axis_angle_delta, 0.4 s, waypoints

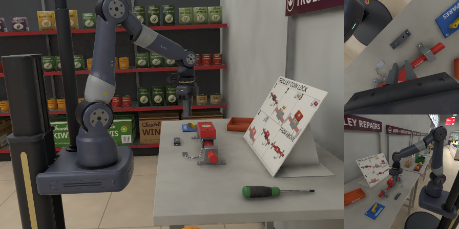R 399 174 132, 0 0 -100, 41 91 0, 20. Base. Camera 317 -1100 432, 1 97 -23, 100 -2 -4

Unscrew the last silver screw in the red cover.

position: 3.1 -0.9 -0.1; rotation: 0.00 0.00 -1.00 46.0
base: 0.0 0.0 0.0
